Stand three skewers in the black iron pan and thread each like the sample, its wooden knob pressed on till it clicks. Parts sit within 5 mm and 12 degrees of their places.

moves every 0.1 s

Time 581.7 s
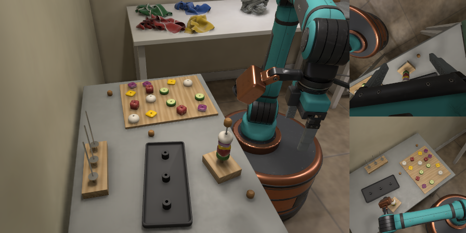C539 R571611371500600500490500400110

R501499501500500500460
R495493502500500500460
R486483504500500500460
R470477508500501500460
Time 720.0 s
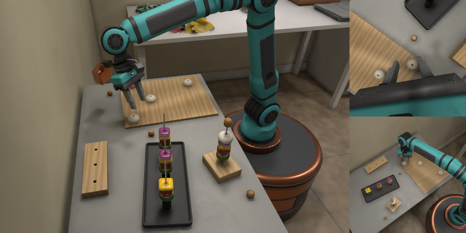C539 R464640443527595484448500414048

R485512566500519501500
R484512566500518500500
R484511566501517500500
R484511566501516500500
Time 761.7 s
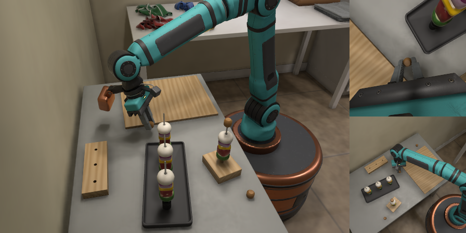C539 R476649424529595492473500404021

R504437491500491500500
R507438486500490500500
R509440480500489499500
R512448470500490499500
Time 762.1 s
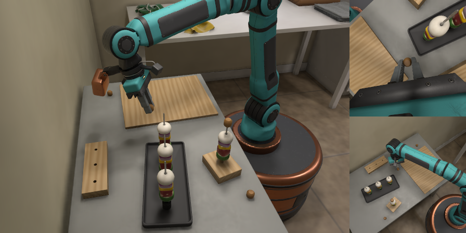C539 R477629420530595495483500401021

R515456461500490499500
R517465454500491499500
R518471453499493500500
R516478459499495500500
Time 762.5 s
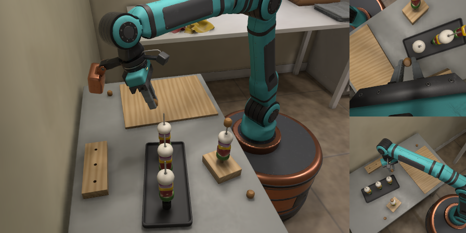C539 R481617408531595499493501400021

R513484468
R508490481
R505494491
hold
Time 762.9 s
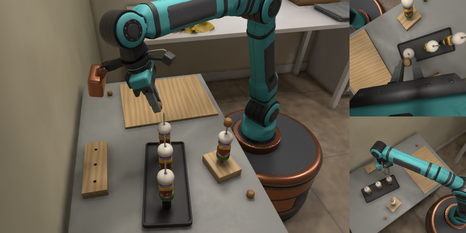C539 R485612397531595499496500400021

hold
R501499500
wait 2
R501499501
R503500501
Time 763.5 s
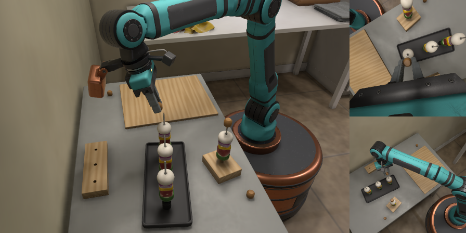C539 R485612397531595499496500400021

R505501501
R507501501
R508502501
R508502501
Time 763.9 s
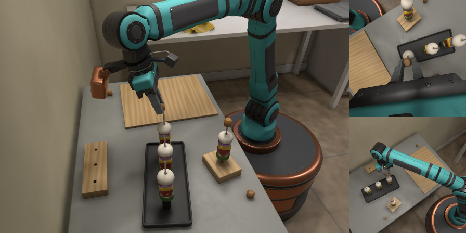C539 R487613397531595499496500400021

R507502501
R505503501
R504505501
R503506501
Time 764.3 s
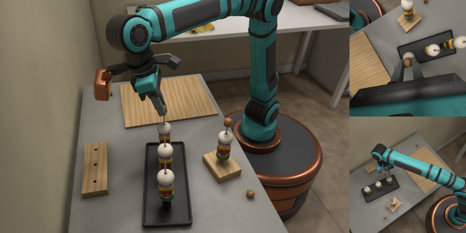C539 R489615397531595499496500400021

R502506501
R501505501
R501506501
R501506501
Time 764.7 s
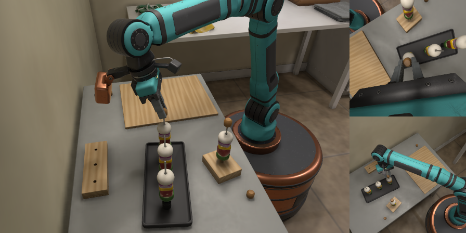C539 R489617397531595499496500400021

R501506501
R501505501
hold
R501499500
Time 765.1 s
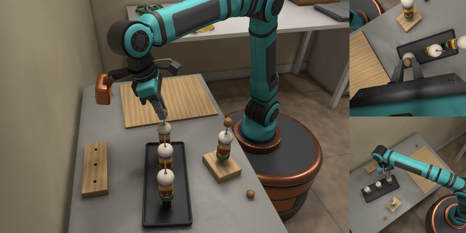C539 R489618397531595499496500400021

hold
hold
hold
hold
hold
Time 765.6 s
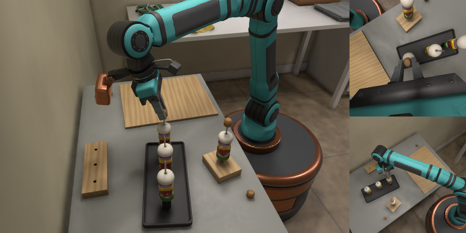C539 R489618397531595499496500400021

R501499501500500500514
R501499501500500500513
hold
hold
R496492502
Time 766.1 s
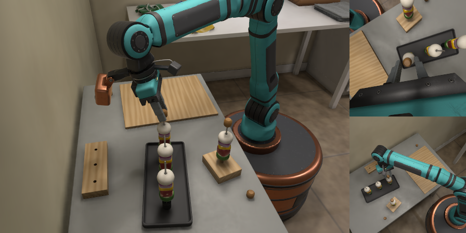C539 R489618397531595499496500400034

R486483503
R474481513500502500500
R466490528500505500500
R464503542500510500500
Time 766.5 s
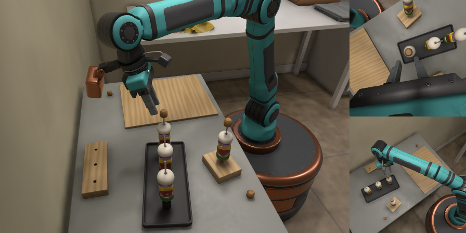C539 R483614399531595499495500400034

R465513550500515500500
R469519552500519500500
R471521551500522500500
R473521549500523501500
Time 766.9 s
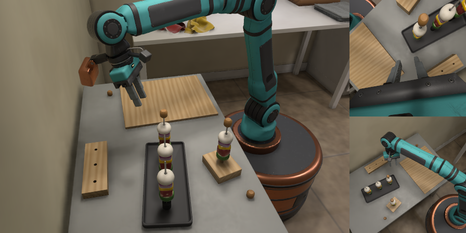C539 R470619417531595492474500403034

R475520546500523501500
R476519544501522501505
R476519543501522501500
R476518542501522501500
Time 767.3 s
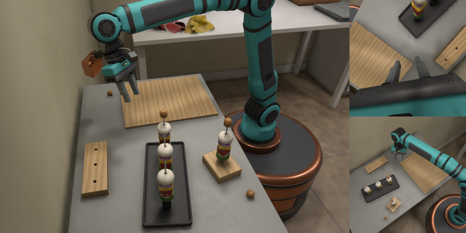C539 R461627432527595484450500414039

R477518542500523501497
R477518542500523500500
R477518542500523500500
R476518542500523500500
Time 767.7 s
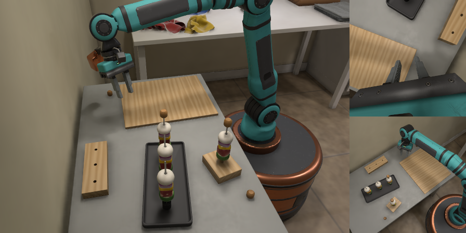C539 R454632444523595478431500428036

R476518543501523501500
R475519545501522501500
R474521547501522501500
R472522549500522500500
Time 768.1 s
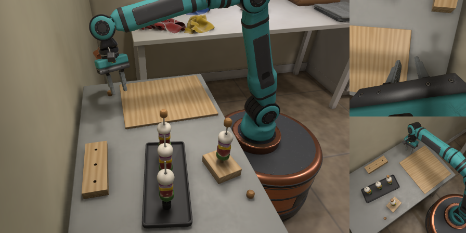C539 R444640460515595473412500452036

R471523551500522500500
R470523553500520500500
R471522553501516501500
R474520548501510501500
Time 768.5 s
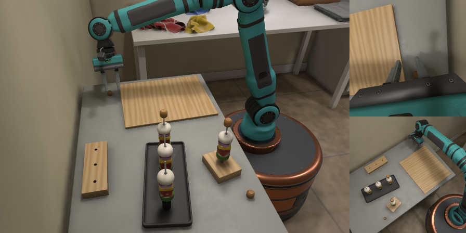C539 R433648478509595470404500474036

R479517540
R486512528
hold
R498501506
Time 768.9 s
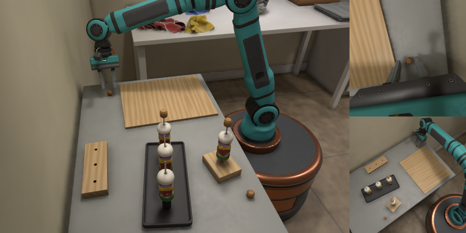C539 R428653488507595470403500478036

hold
hold
R500508501
R500517501
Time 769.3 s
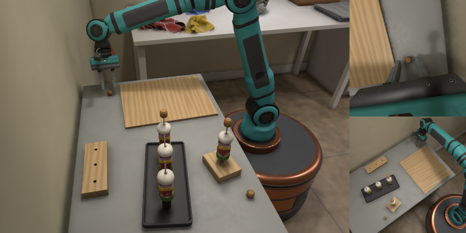C539 R427655489507595470403500478036

R500523501
R501521501
R501513501
hold
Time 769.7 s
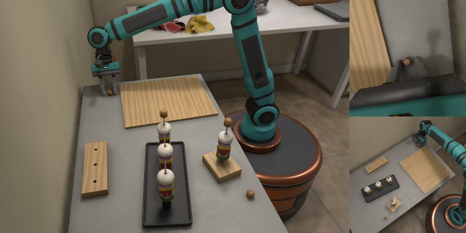C539 R427661489507595470403500478036

hold
R501499500500500500476
hold
hold
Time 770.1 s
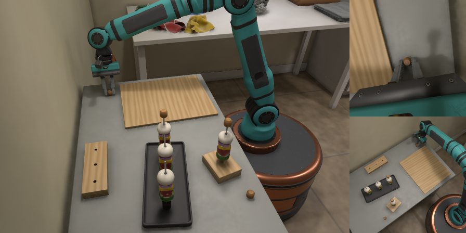C539 R427662489507595470403500478021

hold
R501497499
R505488493
R509477484
R517470470500499500500
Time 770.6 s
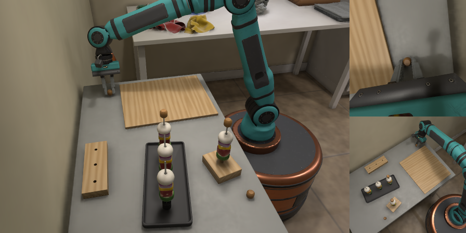C539 R428659487507595470403500478021

R523468458500496500500
R527471449499492500500
R529472445499488500500
R530474444499486500500
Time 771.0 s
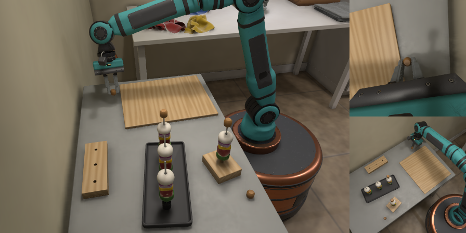C539 R436649471509595471404500470021

R530474443499484500500
R531474443499482500500
R531475443499481500500
R531476444500480499500
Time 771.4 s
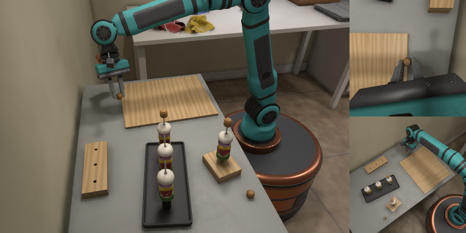C539 R446641452514595473412500452021

R531477444500479499500
R531477444500479499500
R531477444499479500500
R532477444499479500500
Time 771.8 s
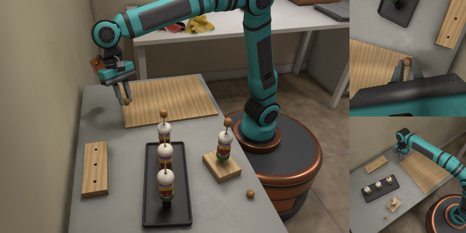C539 R455635435520595478424501434021

R532476444499479500500
R531477444499479499500
R531477444499480499500
R531477444499481499500
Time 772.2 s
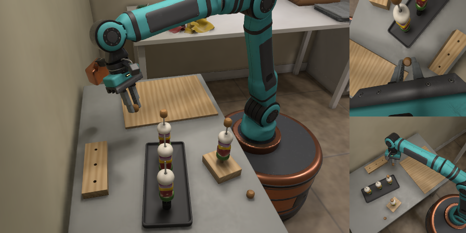C539 R467626413526595484445500416021

R531477444499482500500
R531476444499483500500
R530477444500485500500
R530478444500489499500
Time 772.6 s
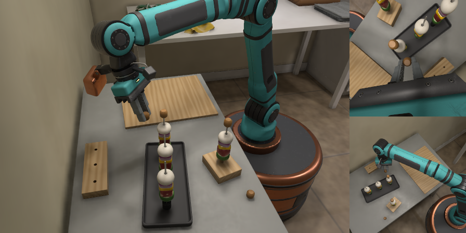C539 R477619394528595489463500407021

R529479447500492499500
R524482455
R519485466499498500500
R512490480
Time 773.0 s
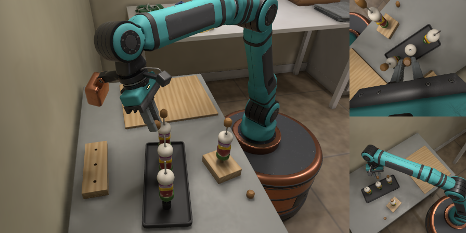C539 R485613378529595492470501405021

hold
R503497498
R501498500
hold
hold
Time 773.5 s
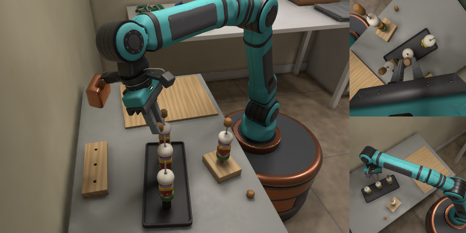C539 R486612375529595491470500405021

R502499501
R504500500
R506501499
R507501499
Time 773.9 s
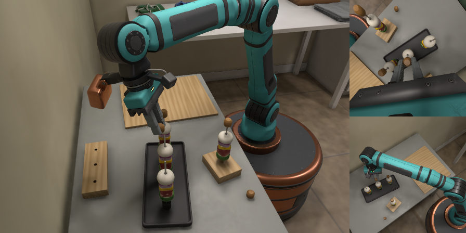C539 R487612375529595491470500405021

R507502499
R507502499
R506503499
R505504500
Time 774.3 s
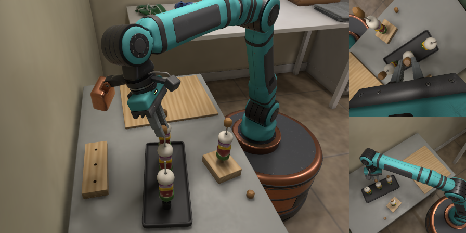C539 R489614374529595491470500405021

R503505500
R502506501
R502506501
R502506501
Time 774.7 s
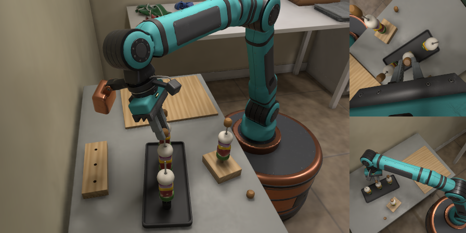C539 R490616375529595491470500405021

R501505501
R501505500
R501506501
R501505501
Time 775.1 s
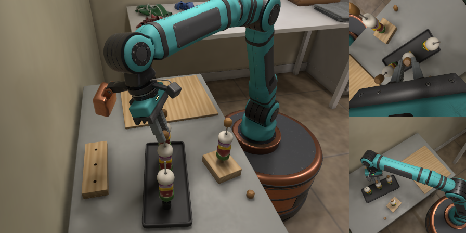C539 R490618375529595491470500405021

R501498501
hold
hold
hold
hold
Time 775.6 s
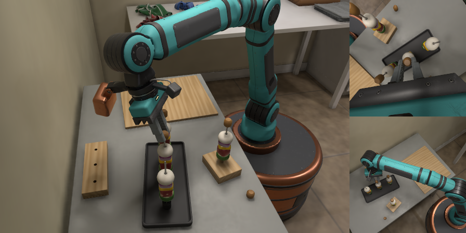C539 R490618374529595491470500405021

hold
R501499501500500500515
R501499501500500500513
R501498501
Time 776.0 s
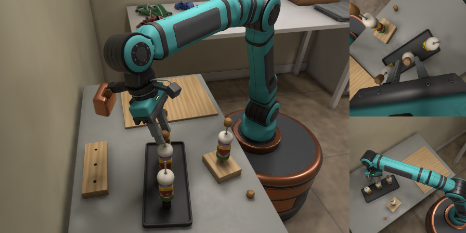C539 R490618374529595491470500405034

R507490499
R515478497500499500500
R527474494500493500500
R537478492500486500500
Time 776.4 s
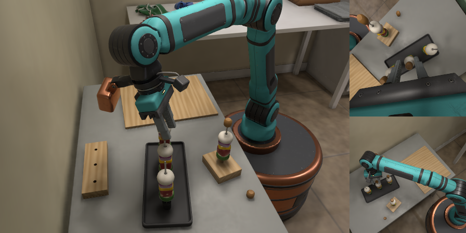C539 R495612373530595492474500403034

R542487492500480500500
R543492492500477500500
R540494493500476500500
R537496493500476500500
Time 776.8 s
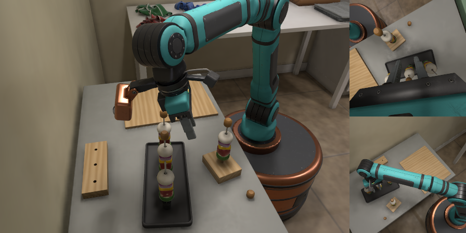C539 R509609370530595500500500400034

R536497493500476499500
R534497494500476499505
R534498494500475500500
R534499494500475500500
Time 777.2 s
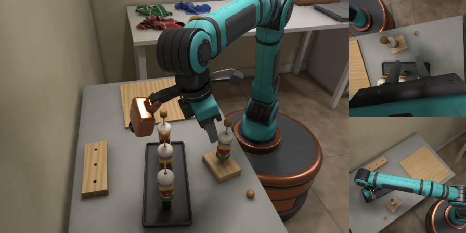C539 R519609368530595508525500403039

R535501493500476500497
R535504493500476500500
R536510493500476500500
R538516493500476500500
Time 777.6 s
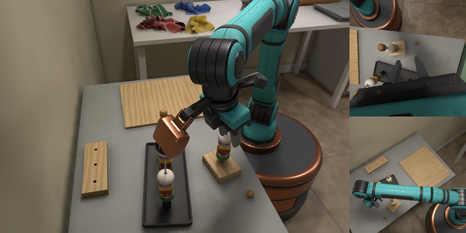C539 R532612365525595517555501417036

R539527492500480499500
R540538491500486500500
R536551492
R531559493499497500500
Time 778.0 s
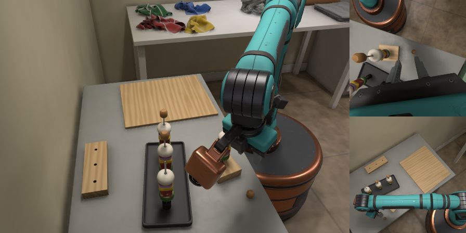C539 R544626362522595522568501426036

R522565496
R515566497
R509559499
R505548500
